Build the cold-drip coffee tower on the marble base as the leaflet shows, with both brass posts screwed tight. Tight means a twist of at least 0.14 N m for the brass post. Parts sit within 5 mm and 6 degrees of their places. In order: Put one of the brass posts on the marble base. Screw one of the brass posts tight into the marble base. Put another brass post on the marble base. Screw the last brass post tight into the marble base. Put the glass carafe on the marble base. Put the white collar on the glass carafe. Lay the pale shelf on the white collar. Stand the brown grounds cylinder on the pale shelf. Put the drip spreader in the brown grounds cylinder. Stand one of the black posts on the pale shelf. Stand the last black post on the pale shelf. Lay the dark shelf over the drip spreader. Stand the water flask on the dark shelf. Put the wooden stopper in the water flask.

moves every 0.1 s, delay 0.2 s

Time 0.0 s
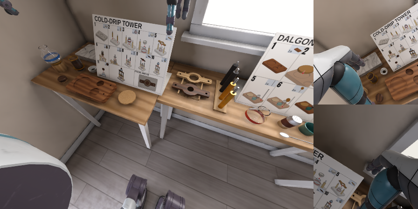C557 R512539359501600500535499594119t521486652i530630654m506630655e606503287 L367533345500600500466500406119t521514652i530370654m506370654e321554247

hold
R500497500e499506503 L500497500
R500490499e497517508 L499491499e503502509
R500482499e495521510 L499483499e504500515
R500477500e492518510 L500476500501500500500e505496519
R501475500e491512509 L500474499e504490517
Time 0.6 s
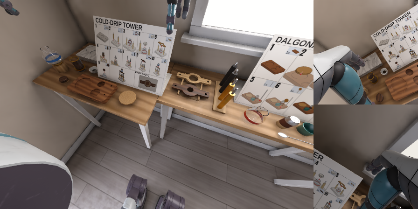C557 R513538360501600501535499594119t521486652i530630654m506630655e606512290 L367532346501600500466500406119t521514652i530370654m506370654e323558251

R500477500e492505506 L500476499e503487512
R500483500e493501504 L500482499e502487507
R500484500e494499503 L500484500e502487506
R500484500e494499503 L500484501e502488506
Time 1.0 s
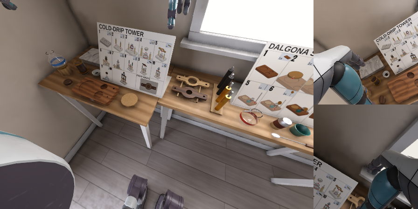C557 R513536361501600500535499594119t521486652i530630654m506630655e603522294 L368530347501600501466501406119t521514652i530370654m506370654e324561258

R500483500e493500503 L500483501e502487507
R500484501e493500503 L500483500e502488506
R500485500e493501503 L499484500e503488506
R500483500e490504503 L499482500e503488507
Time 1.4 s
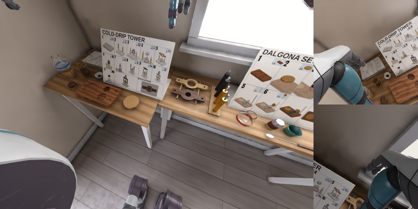C557 R514536363501600500535499594119t521486652i530630654m506630655e601528297 L369530349501600501465501406119t521514652i530370654m506370654e326562262

R500485500e489505503 L500483500e504488508
R500492501e493503501 L501489501e505494508
R501499501e497502500 L500498501499500500500e504500506
Le502502504
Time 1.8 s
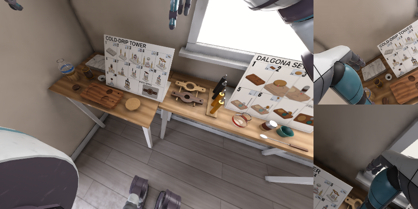C557 R515540365501600500535499594119t521486652i530630654m506630655e598539300 L370533351501600500465501406119t521514652i530370654m506370654e328568267

hold
hold
hold
B499500496
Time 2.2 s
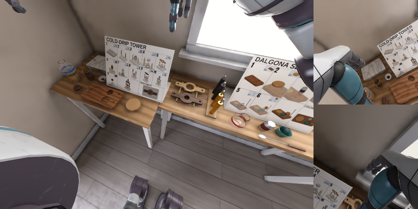C557 R515539365501600500535499594119t521486652i530630654m506630655e598539300 L369533351501600500465500406119t521514652i530370654m506370654e329568268

B496500484
B492500466
B488501449
R502499499 B486501438
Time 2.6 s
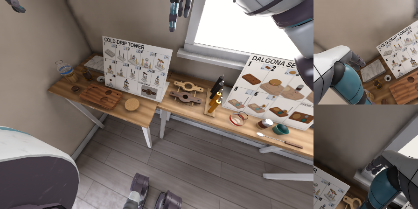C557 R515540365501600500535499594119t521486652i530630654m506630655e597539303 L369533351501600500465500406119t521514652i530370654m506370654e328568265

B485501435
B486500439
B488500451
B492500467
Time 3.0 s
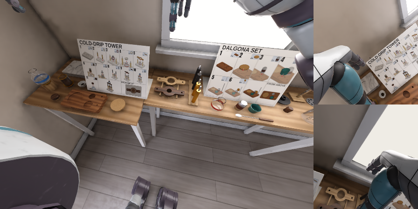C557 R515539365501600501535499594119t521486652i530630654m506630655e598539300 L369533351501600500465500406119t521514652i530370654m506370654e328568268

hold
hold
hold
hold
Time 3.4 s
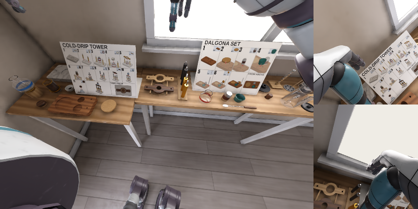C557 R515539365501600501535499594119t521486652i530630654m506630655e598539300 L369533351500600500465500406119t521514652i530370654m506370654e329568268

hold
hold
hold
hold
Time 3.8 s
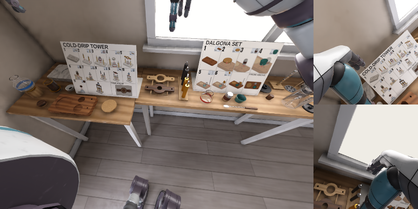C557 R515539365501600501535499594119t521486652i530630654m506630655e598539300 L369533351501600500465500406119t521514652i530370654m506370654e329568268

hold
Li499500500m500502500
Li497500500m500524498
Li494500500m500554482
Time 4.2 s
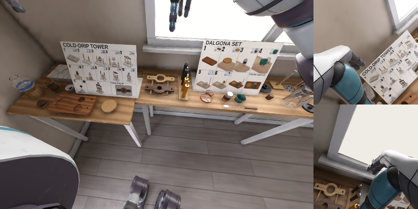C557 R515539365501600501535499594119t521486652i530630654m506630655e598539300 L369533351501600500465500406119t521514652i530370654m506370654e329568268

Li493500499m502567454
Lm503550448
Lm502522462
hold
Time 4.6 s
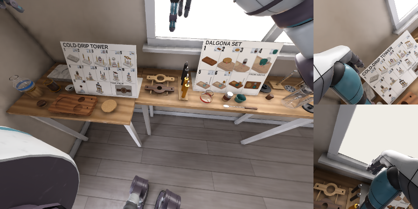C557 R515539365501600501535499594119t521486652i530630654m506630655e598539300 L369533351501600500465500406085t521514652i522374654m508443607e329568268

Lm500502492
Li499501500m500500494
R506501501500499500500e509497495 L506502500500502500500t500497501i499504500
R515502502500497500500e520490488 L516506500500504500500t500493501i500507500
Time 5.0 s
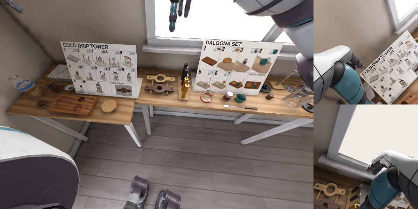C557 R515539365501600501535499594119t521486652i530630654m506630655e598539300 L370533351501600500465500406082t521514652i522377655m508446594e329568268

R528503503500495500500e534484478 L529511500500507500500t500490501i500507499
R537503503500493501500e543478469 L540514501500510500500t500489501i500507499
R545505504500492501500e547480463 L547517501500512500500t500490500i500507499
R551505505500491501500e545493462 L552518500500513500500t500489500i500508500
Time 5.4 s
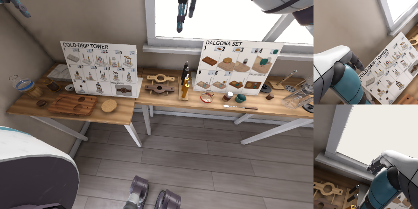C557 R524541366502600500529499596119t521486652i530630654m506630655e610533292 L380537351501600500457500410068t522504653i522386655m508445593e329568268

R553507506500491501500e540507464 L554520500500514500500t500489500i500510500
R554506507500491501500e535513466 L554520501500514499500t500489500i500511500
R552506507500491501500e531515468 L554521502500514499500t500489500i500511500
R549506505500491501500e526513471 L554521501500514499500t500490500i500511500
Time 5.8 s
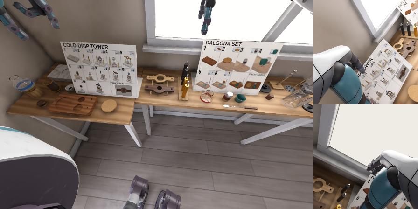C557 R548544369501600500515500599119t521486652i530630654m506630655e626533278 L404546352500600500439500421047t522489653i522399655m508445593e328564270

R542506504500492501500 L554521501500514499500t500490500i501511500
R536504504501494501500e513515483 L555520501500514498500t500491500i500505500
R528504503500495500500 L555520501500514498500t500490500i501505500
R522504503500496500500 L554521501500514499500t500500499i500504500
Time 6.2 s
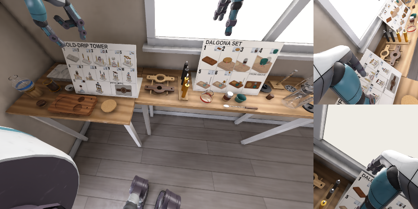C557 R563545370500600500505500600119t521486652i530630654m506630655e634538268 L424552352499600500426499433031t522479653i522409655m508445593e328554275

R514502502 L554521501500514499500t500492498i501514498m500500497
L555520500500514498500t500499500i500502500m501500500
L555520501500514498500t500497500m500500501
L554521501500514498500i500498501
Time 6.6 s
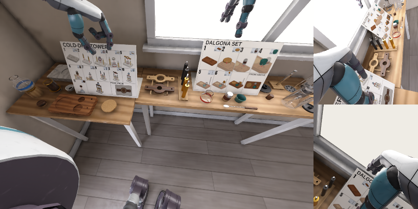C557 R569546371500600500501500600119t521486652i530630654m506630655e636540266 L449562352499600499413499451020t522472653i523417654m509445592e331534283

R500500500 L555521501500514499500t500491499i501510498m500500498
L555520501501514499500t500500501i500499500m500501500e534449537
L556520501501514498500t500500501i499496500
L555521501500514498500m500500502
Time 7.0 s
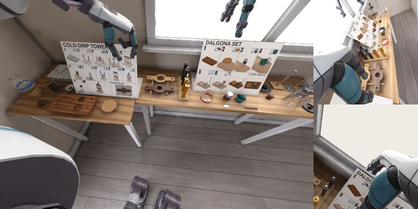C557 R569546371500600500501500600119t521486652i530630654m506630655e636540266 L471570353498600499405498469016t522469653i523418654m509446592e342509297

L555520501500514498500t500501500
L555520501500514498500
L556520501500514498500
L556521501501514499500
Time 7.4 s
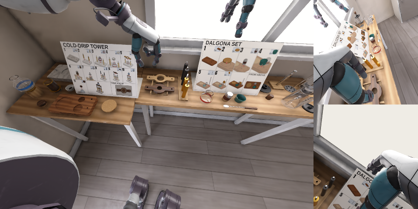C557 R569546371500600500501500600119t521486652i530630654m506630655e636540266 L490577353499600499401499486021t521471653i522413655m509446593e362496315

L556520501501514499500
L555520501500514499500
L554520501500514498500
L552519501500513498500
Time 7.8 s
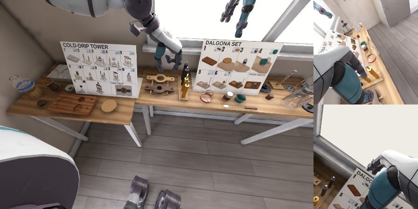C557 R569546371500600500501500600119t521486652i530630654m506630655e636540266 L513586354499600499400499506021t521471653i522413655m509446593e385495331

L546516501500512499500
L540514501501510499500
L531511500501508499500
L523508500500506499500
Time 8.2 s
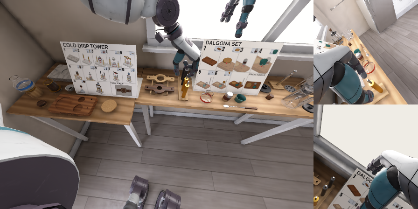C557 R569546371500600500501500600119t521486652i530630654m506630655e636540265 L533593354499600500403499524021t521471653i522413655m509446593e404501341

L514505500
L506503500500501499500
hold
hold
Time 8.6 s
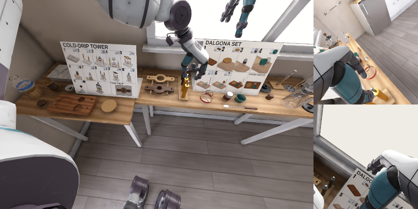C557 R569546371500600500501500600119t521486652i530630654m506630655e636540265 L538595354499600499404500528021t521471653i522413655m509446593e411504344

L500507501
L501516502
L501526502
L501530502
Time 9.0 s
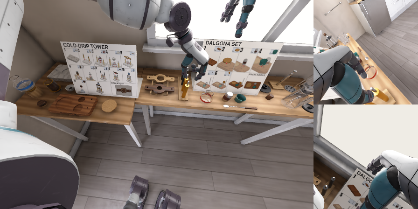C557 R569546371500600500501500600119t521486652i530630654m506630655e636540266 L538598354500600500404500528021t521471653i522413655m509446593e411506345

L500530500
L500525500
L499518499
L500512500
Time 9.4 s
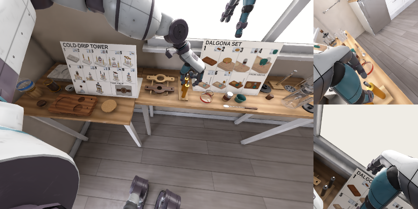C557 R569546371500600500501500600119t521486652i530630654m506630655e636540265 L539611355500600499404500528021t521471653i522413655m509446593e413512347

L500507500
hold
hold
hold
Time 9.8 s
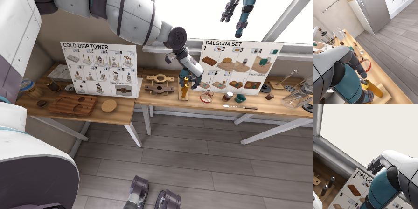C557 R569546371500600500501500600119t521486652i530630654m506630655e636540265 L539613355500600500404500528021t521471653i522413655m509446593e414513348

Lt500496500i500503500
Lt500494500i500504500
hold
Lt500495500i501504500
Lt500496500i501504500
Lt500496500i501504500
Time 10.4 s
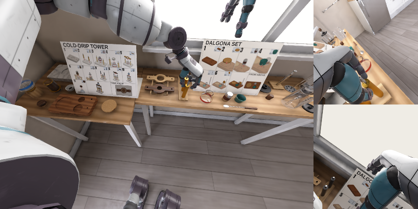C557 R569546371500600500501500600119t521486652i530630654m506630655e636540265 L539613355500600500404500528012t522464653i523418655m509446593e414513348

Lt500496500i500504500
Lt500496500i500504500
Lt500499500i499500500
Lt500493498i501506498m500500498
Lt501486496i502513496m500501496
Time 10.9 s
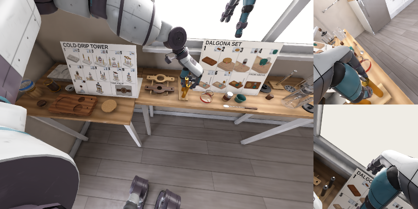C557 R569546371500600500501500600119t521486652i530630654m506630655e636540265 L539613355500600500404500528007t522461654i523421655m509446593e414513348

Lt502482494i503518494
L500495500m500500496
L500487500t502482494m500500496
L499475500i503517495m500500496
L496466500m500500496
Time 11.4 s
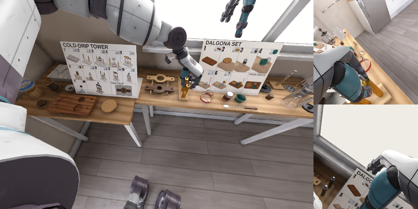C557 R569546371500600500501500600119t521486652i530630654m506630655e636540265 L538611355500600500404500528005t522459653i524422654m509446588e413512347

L488460501500496500500m500500496
L476458502500488500500
L463463503500483500500t501483495m500500496
L453472504500483500500e454468471
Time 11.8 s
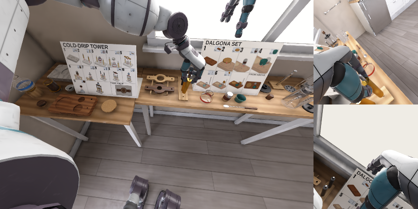C557 R569546371500600500501500600119t521486652i530630654m506630655e636540265 L533596355500600500402500521005t522459653i524422655m509446583e405503343

L446484505500484501500
L444492506500485501500m500499498
L444496506500486501500
L443497506500486501500
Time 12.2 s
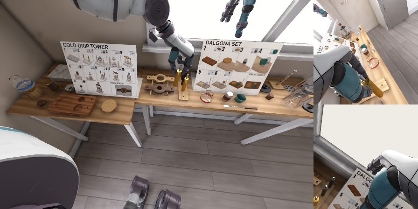C557 R569546371500600500501500600119t521486652i530630654m506630655e637540266 L516588357500600500400500500005t521459653i524422654m509446580e386493330

L443497506500486501500
L443497506500486501500
L443497506500486501500
L443497506500486501500
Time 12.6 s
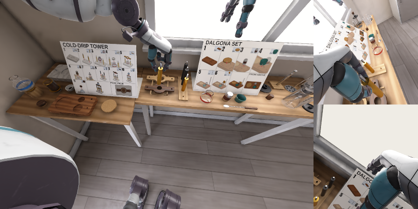C557 R569546371500600500501500600119t521486652i530630654m506630655e636540265 L493587359501600500402501480005t521459653i524422655m509445579e364495316

L442497506500486501500
L442497506500486502500
L444497506500486502500
L447497506500487502500
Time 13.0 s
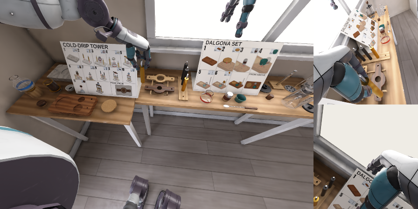C557 R569546371500600500501500600119t521486652i530630654m506630655e636540265 L469586360501600500408501461005t521459653i524422655m509445579e344507299

L449498505500487501500
L451498505500488501500t503483494m500499500
L452498505500488501500e485577469
L448497506499488502500e492566471
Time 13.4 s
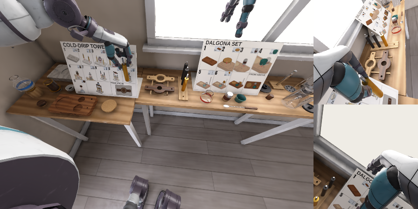C557 R569546371500600500501500600119t521486652i530630654m506630655e636540265 L446585363502600500418502443005t521459653i524422655m509445579e331537283

L444497506499486503500e496563470
L442497506500486502500e501559472
L442497506500486502500e503548474
L441498506499486502500e503536477
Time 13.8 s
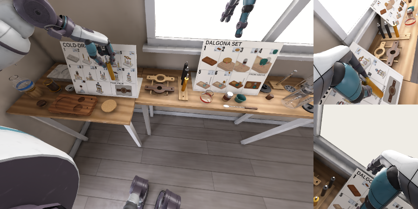C557 R569546371500600500501500600119t521486652i530630654m506630655e636540265 L425584365502600500430501429006t522459653i524422655m509444579e329566271

L441496506500485502500e503528478
L442497505500485502500e502522479
L442496505500486502500
L442497505499486502500
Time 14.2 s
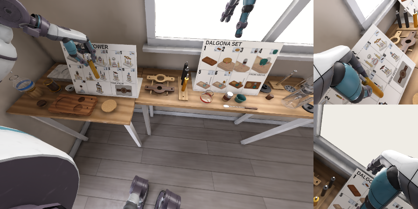C557 R569546371500600500501500600119t521486652i530630654m506630655e637540265 L404584366502600500444501417006t522459653i524422655m509444579e331580261

L441497506499486502500
L441497506500486502500
L441496506500486502500
L441496505500485501500
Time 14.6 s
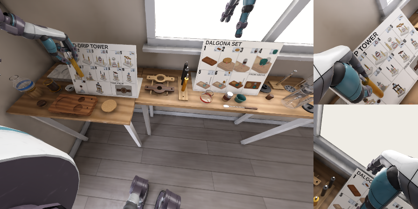C557 R569546371500600500501500600119t521486652i530630654m506630655e636540265 L378583369501600500463500407006t522459653i524422655m509444579e332586255

L441496505500485501500
L442496506500486502500e497496494
L442496508500487502500
L442496511500486501500
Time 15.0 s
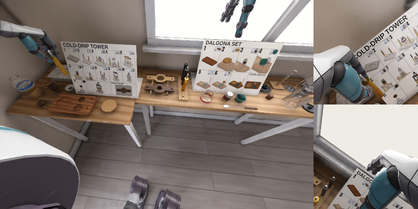C557 R569546371500600500501500600119t521486652i530630654m506630655e636540265 L358582371502600500481501402006t522459653i524422655m509444579e332588253

L443496516500485501500
L446495522500485502500
L449496528500484502500
L454496534500483502500
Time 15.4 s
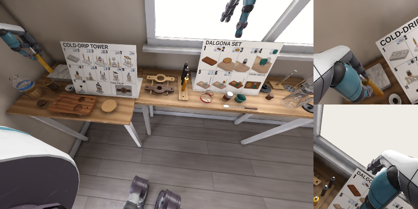C557 R569546371500600500501500600119t521486652i530630654m506630655e637540265 L332581377502600500503500400006t522459653i524422655m509444579e331584255

L459496540500483502500
L465498545500483502500
L470502549501483501500
L475511547501483502500
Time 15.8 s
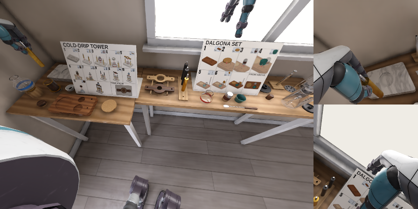C557 R569546371500600500501500600119t521486652i530630654m506630655e637540265 L317580390501600499523499403006t522459653i524422655m509444579e329571265

L478521541501482502500
L483530530501485502500e500472514
L488533519502489501500e500484507
L493532510502494501500e500495502
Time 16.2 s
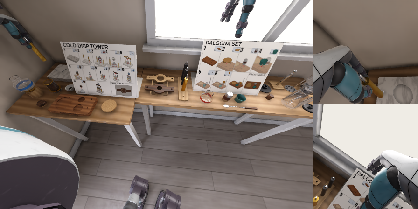C557 R569546371500600500501500600119t521486652i530630654m506630655e636540265 L307588409501600498548498412006t522459653i524422655m509444579e328555275

L496526505
L498518502
L500511500
L500505500
